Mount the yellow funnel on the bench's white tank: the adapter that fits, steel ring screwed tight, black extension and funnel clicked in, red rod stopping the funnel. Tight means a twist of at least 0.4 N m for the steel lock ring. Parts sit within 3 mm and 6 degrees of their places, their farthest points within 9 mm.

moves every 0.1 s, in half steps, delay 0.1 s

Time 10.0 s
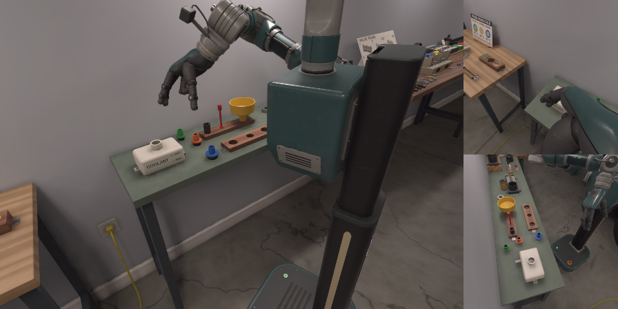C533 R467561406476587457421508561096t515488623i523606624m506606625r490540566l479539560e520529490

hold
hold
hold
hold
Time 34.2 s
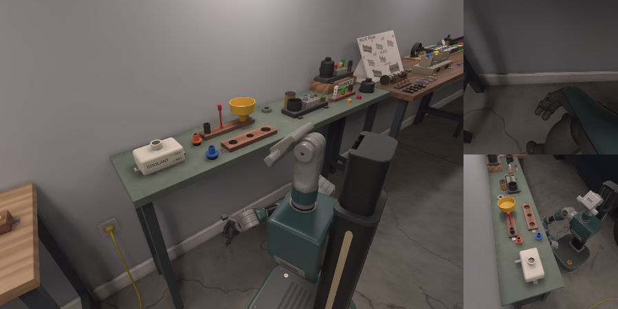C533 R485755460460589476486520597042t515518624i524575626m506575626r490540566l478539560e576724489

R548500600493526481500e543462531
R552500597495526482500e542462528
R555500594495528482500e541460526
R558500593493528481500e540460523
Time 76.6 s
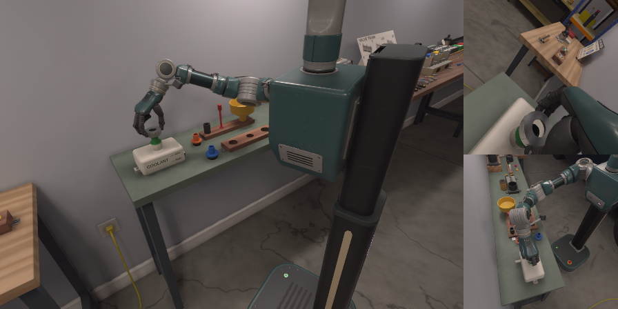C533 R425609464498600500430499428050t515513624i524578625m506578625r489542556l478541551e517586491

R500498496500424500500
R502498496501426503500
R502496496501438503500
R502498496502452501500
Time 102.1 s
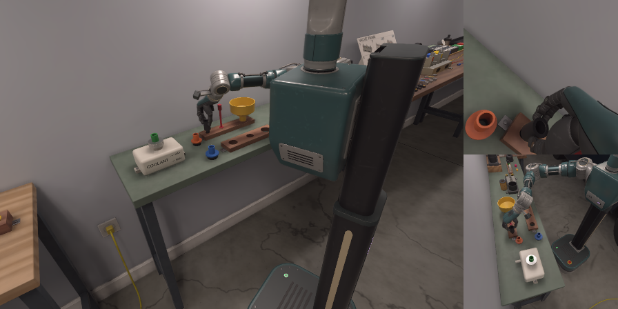C533 R468626516500600501434499575024t515525624i524564626m506565625r491540561l479540555e566582514

R502480496t501510498r499500497l500501498
Rl500501498
Rr500501498
Rl500501499
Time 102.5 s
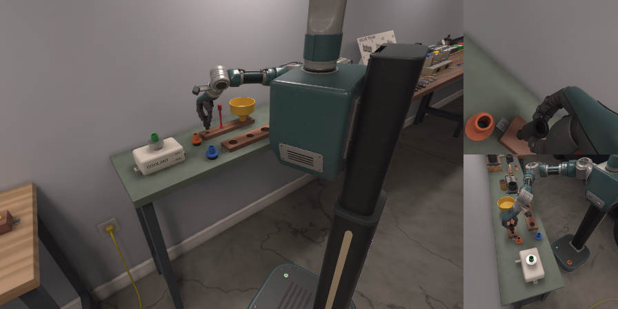C533 R468623516500600501434499575024t515525624i524564626m506565625r490541557l479541552e566581515

R499496497i499494498l500501499
R500482496t501511497m500496498r499501499
R493466490500498500500
R477452469500492500500r500502499e471478502
R456446447500486500500m500495499
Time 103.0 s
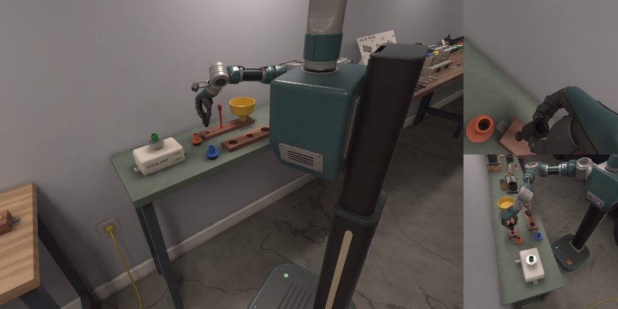C533 R467618515500600500433499574024t515526624i524564625m506565625r490542556l478542551e565580515

R443448429501482498500t501511498
R436458419500480500500
R433462416500480500500
R432464418500480500500
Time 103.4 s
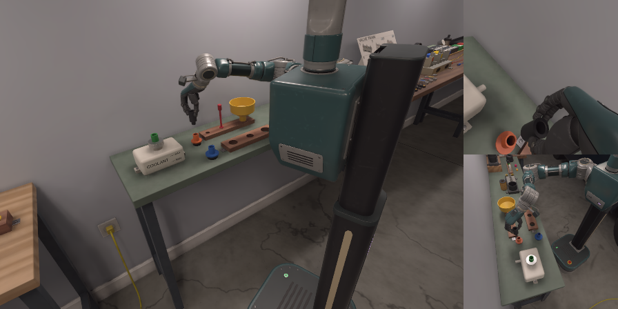C533 R454608500500600500424500565024t515525624i524564625m506565625r490543556l478542551e552576513

R432464418500478500500e424482473
R432464418499478502500e428478471
R435462417499480502500
R435464417499480502500
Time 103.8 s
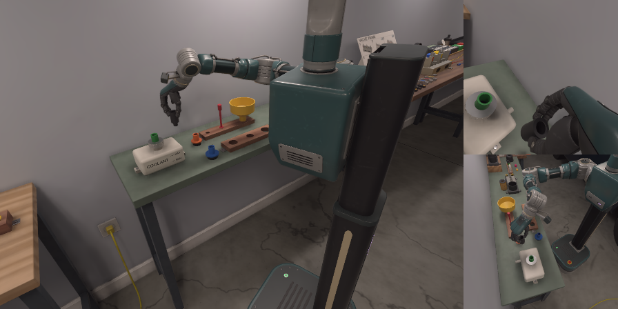C533 R439601483500600500414500552024t515525624i524564625m506565625r490543556l478542551e535572507

R434466419500480500500
R438474425500480500500
R458494447499486502500
R481516474499494502500
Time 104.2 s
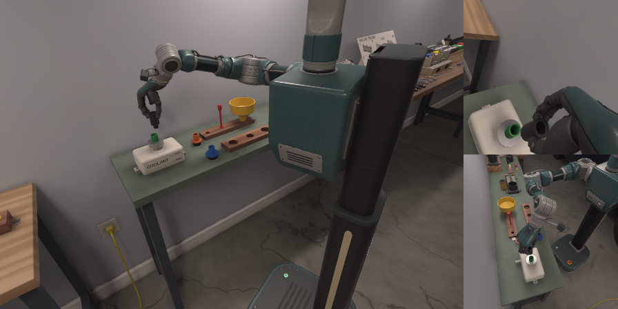C533 R425594467500600500408500539024t515525624i524564625m506565625r490543556l478542551e520569498

R495518491
hold
hold
R502498496
hold
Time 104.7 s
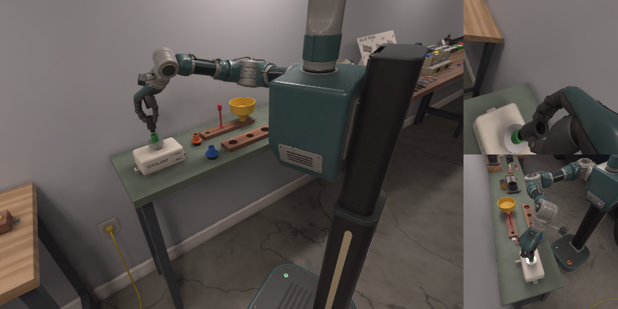C533 R424597465499600499407500538024t515525624i524564625m506565625r490543556l478542551e518570496

hold
hold
R501498498
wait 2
R502504496503500499500
R503510495505500498500
R501514494e498496499
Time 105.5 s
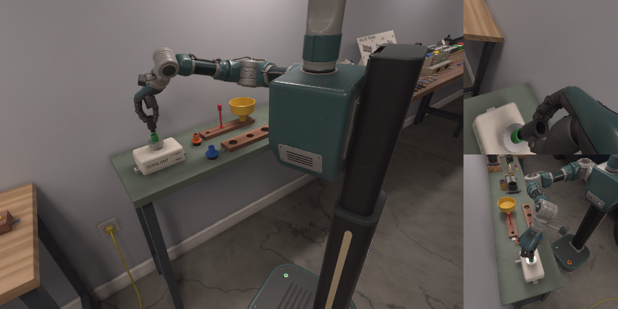C533 R424598465500600500407500538024t515525624i524564625m506565625r490543556l478542551e518570496

R500514496
R501514498
R501516498
R501516498t502512497
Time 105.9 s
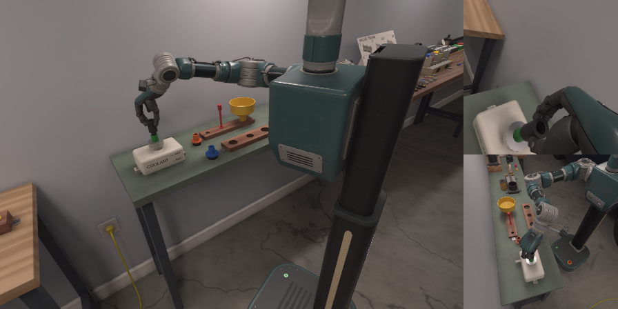C533 R424601465500600501407500538024t515525624i524564625m506565625r490543556l478542551e518570496

R502514496
R500508496
hold
hold
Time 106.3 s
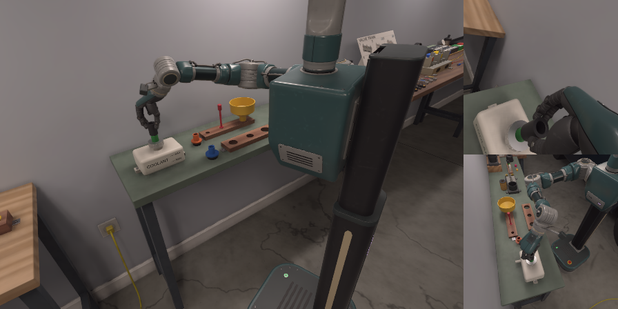C533 R424604465500600501407500538024t515526624i524564625m506565625r490543556l478542551e518572496

R502500496
Rt502515496i499491498m499493497
R501502498t503528490i498485495m499487494r499500501l500500501
R501504498t505539482i497479492m499481491
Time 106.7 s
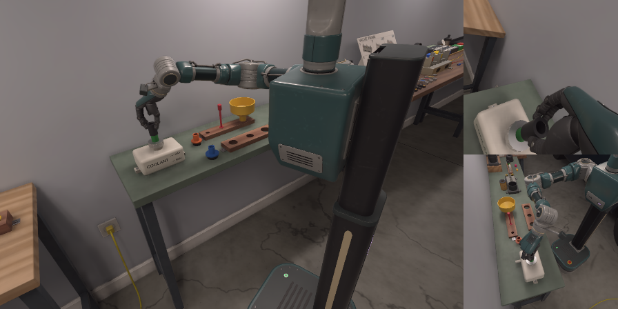C533 R424604465500600501407500538023t516526624i524564626m506565625r490543556l478542551e518572496

R501510498t505539482
R501516498t505539482i496478491m500481491r500500499
R501522498501500498500l500500499
R499528497
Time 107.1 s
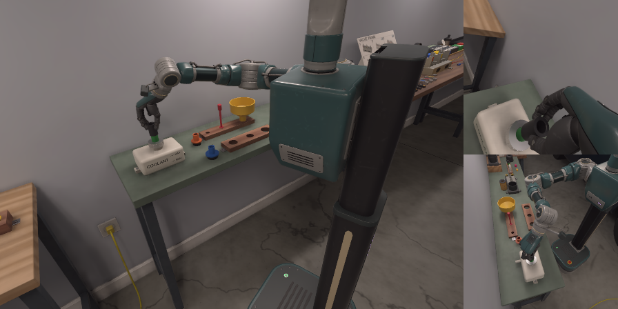C533 R425604465500600501407499538021t516528624i525563625m506564624r490543557l478542552e518573496

R499536497
R499540497
R500542496
hold
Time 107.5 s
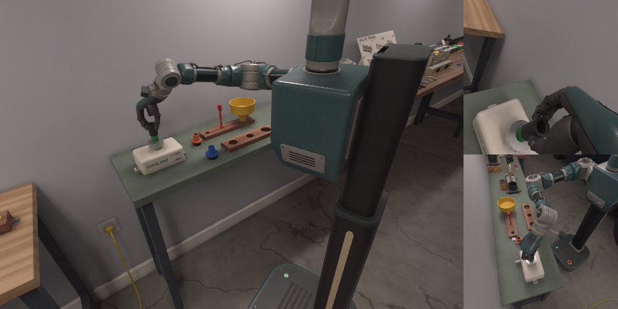C533 R424605465499600502407498538021t516527624i525562625m507564624r490543556l478542551e518573496

hold
R501532498t503534487i496483494m499485494
R502522496t502527491i497487496m499489496
R502512496t502523493i497489497m499491497
R502502496t502520495i498490498m499492498
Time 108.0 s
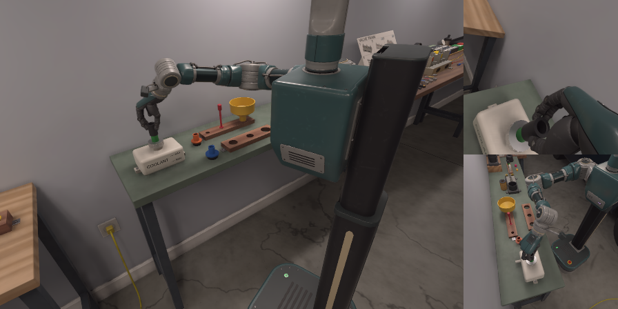C533 R424605465499600502407499538022t515526624i525562625m507564624r490543556l478542551e518573496

R502494496t502518495i498491497m500493498
R502488496t501517496i498492498m500494498
Rt501516496m500494498
R502490496t501513497i499493498m500495498
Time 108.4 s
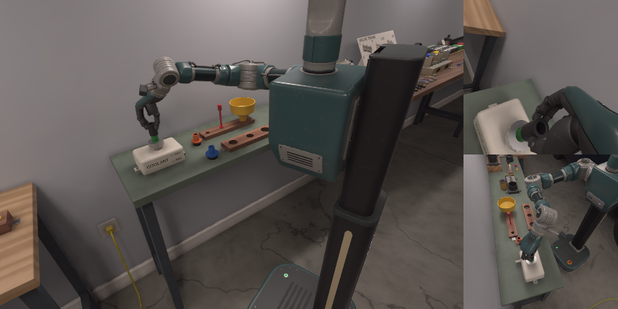C533 R424604465501600502407500538023t515525624i524563625m506564625r490543556l478542551e518573496

Rt501514497
hold
R502492496t501510498i499495499m500496499
R502494496500498500500t500503499i499498499m500498499
R502496496t500499500i499500500m500501500
R502498496500496500500t500498500i500501500
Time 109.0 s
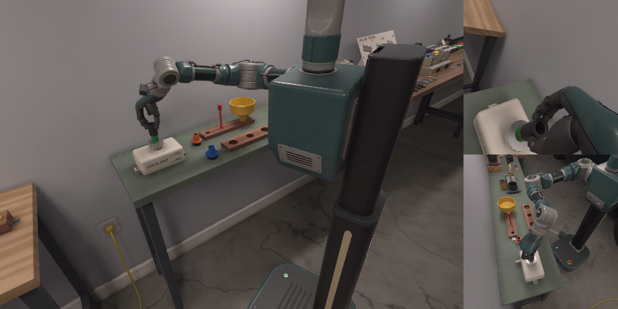C533 R424604465501600502407500537024t515525625i525564626m506565625r490543556l478542551e518573496

Rt500498500i500501500m500501500
R501494498t500498500i500502500m500502500
R501482498t500495499i500507499m500505499r500499501l500499501
R502464496t500492499i499512499m500510499r500497503
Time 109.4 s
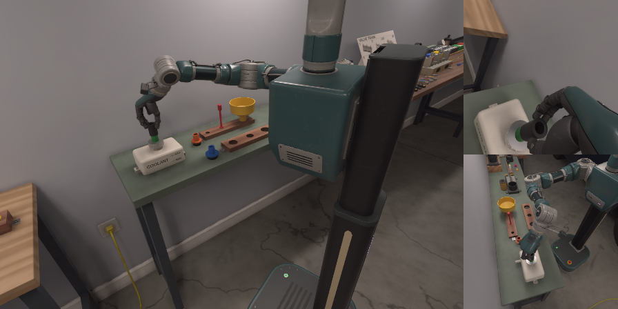C533 R424603465501600501407500536029t515523625i525566626m506567626r490543556l478542551e518572496

R500452496t500495500m500508500r500498506l501498505
R499456497i499505500l501499503
R501470498i500501500r500500503l501499506
R501486498m500501500r500500502
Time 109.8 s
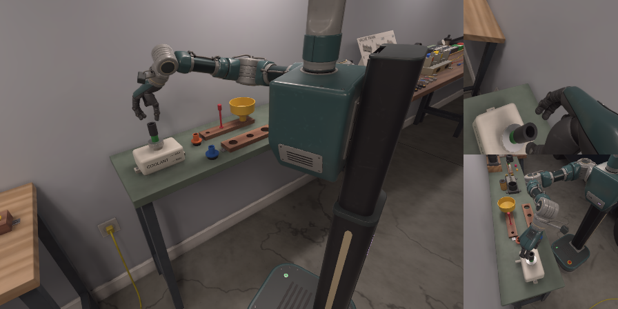C533 R424594465501600501407500536045t515516624i524577625m506576625r490540561l478540555e517568496

Rr500500502
Rr500500502
Rr500500502l501500501
Rr500500502
hold
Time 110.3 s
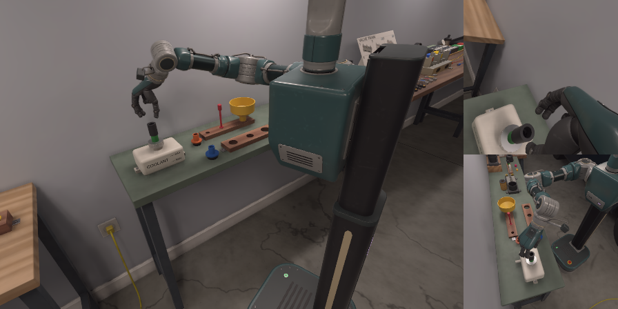C533 R424592465501600501407500536046t515516624i524577625m506577625r490540565l479539559e517567495

R507500503499502502500t500494500i500505500m500506500e511496510
R522500515497508505500t500489500i500511500m500511500
R540500532495516511500t500484500i500516500m500515500
R558504547492524516500t500483500i500515500m500517500
R568504558493528519500t500484499i500513500m500516500
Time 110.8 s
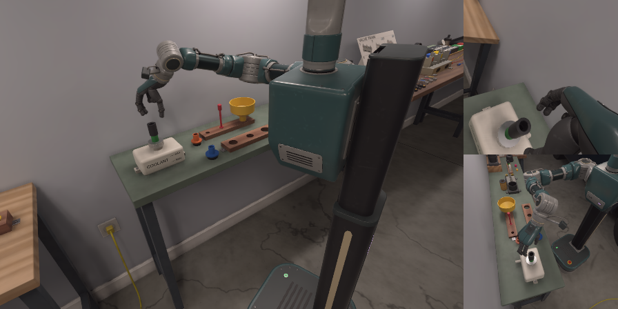C533 R428593469497600499409497541067t515506625i524588625m506588625r490540566l479539559e522568500

R571504560491530520500m500511500
R569504556491530520500t500495499i500504500
R568504554491530520500i500503500e588518534
R566506553492530518500
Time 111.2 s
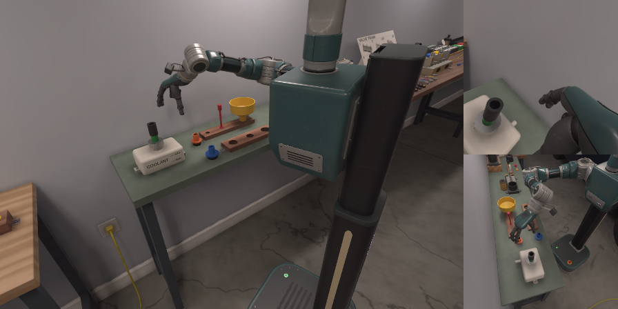C533 R443594482481598495421487560096t515490624i524602625m506604626r490540566l479539559e540575509

R566504553492532518500
R564504552491532520500
R564504552491530520500
R564506552491530520500
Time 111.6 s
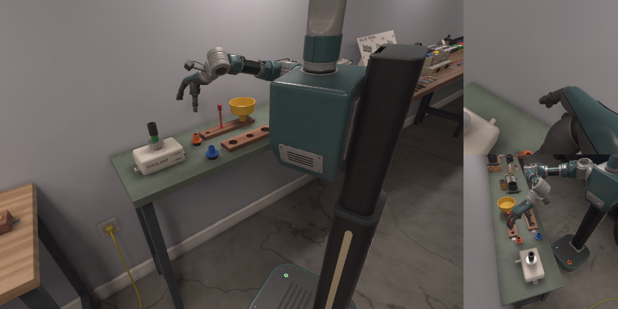C533 R456594493465594495440482578096t515489624i524602626m506604626r490540566l479539559e558578514

R563504549491532520500
R561504548491532520500e586500500
R561506548492530518500e585492498
R563506549492530518500e582488494
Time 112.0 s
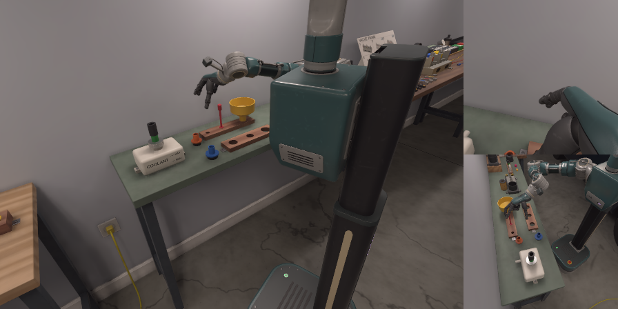C533 R469595505450587498462480591096t515489624i524602626m506604626r490540566l479539559e577580515

R563506549491530520500
R562504551493532521500
R563504549493532521500
R565506550491530520500
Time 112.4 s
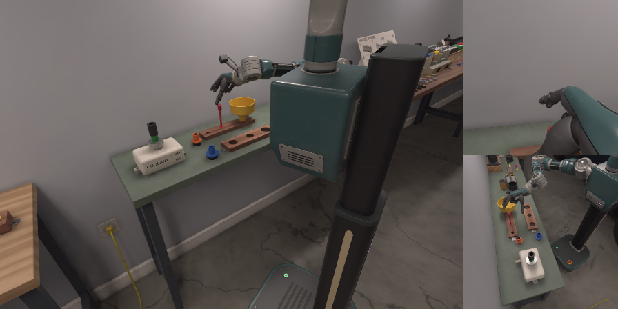C533 R483596517438578506487482598096t515489624i524602626m506604626r490540566l479539559e594577513

R566506553491530520500
R566506553491530520500
R566506553491532520500
R567510555491532520500
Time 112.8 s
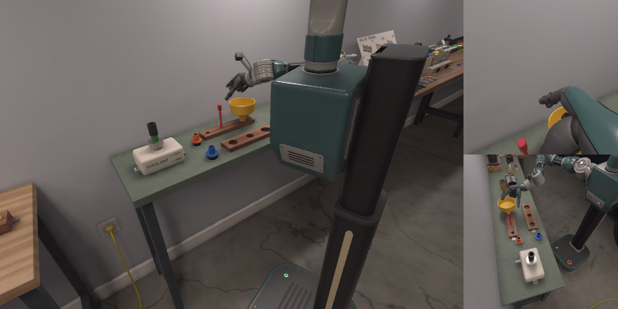C533 R496597529429569515511489599096t515489624i524602626m506604626r490540566l479539559e609571509

R566516557491530520500
R551524546493524515500
R527532523496514509500
R507528508
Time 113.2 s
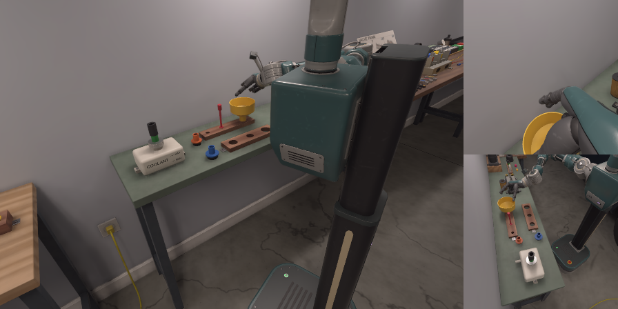C533 R510601541425560527532499595096t515489624i524602626m506604626r490540566l479539559e618563505

R500514500
hold
hold
Ri500503499
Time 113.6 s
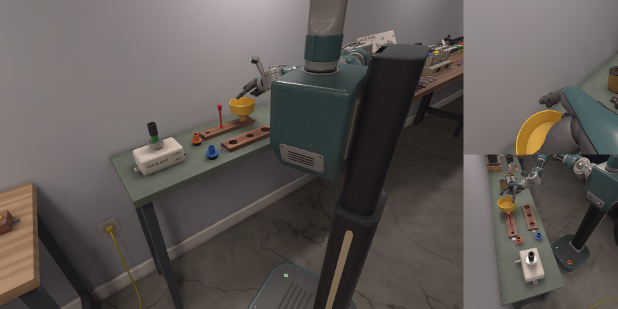C533 R510605542424559528535500594096t515489624i524602626m506604625r490540566l479539559e618563505

R499498497t500497499i500507497m500502499r500500501
Rt499489495i499515493m499509496r500500512l500499505
Rt499481489i498524485m499518489r497523541l499505528
Rt501480486i498521485m498519487r494565545l494539545
Rt500486489i498514488m499512491r495588521l491579523
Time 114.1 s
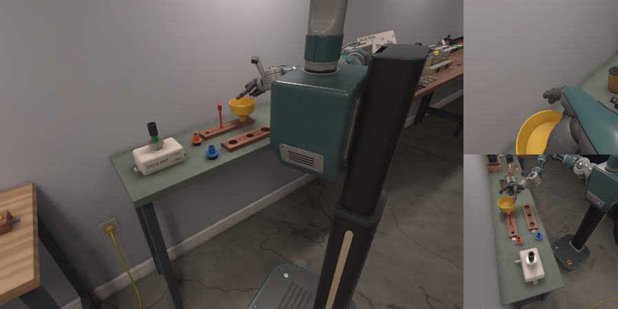C533 R510604543424559528535500594096t514475616i522620617m505618618r488549597l479539579e618563505

Rt501493493i499506493m499509492r500566497l491574497
Rr503530489l495545479
Rt500498498r503508495l499515487
R501500498t500500499m500501500l501506494
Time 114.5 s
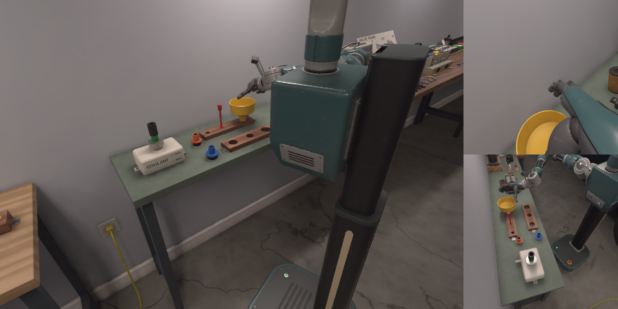C533 R510604543424559528535500594096t515464607i521629607m504629608r487629606l469621588e618563505

R499510497i500500501r500501500
R498524499l500501499
R496540500
R494550499502502501500
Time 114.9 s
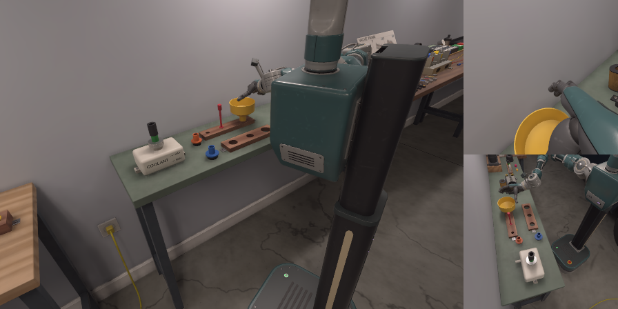C533 R510608543424559528535500594096t515464606i521629608m504630609r488631605l469625584e618564505

R494550499
R494540499t500502502i500496503m500497502r500496503l501497503
R496524498t500504505i500494505m500495505r500494505l502496505
R499510497i500494505
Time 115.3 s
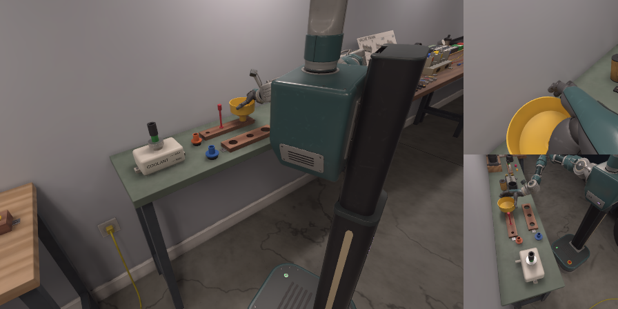C533 R509618543424559529535499594096t515465607i521627610m504628610r487628607l470623586e615569506

Ri500495504m500495504r500495504l501498503
Rt500503502i500494504m500494504r500495504l501496504
R499498497t500503502i500494504m500494504r500495504l501496504
Rt500503502i500499500m500495504r500495504l501496504
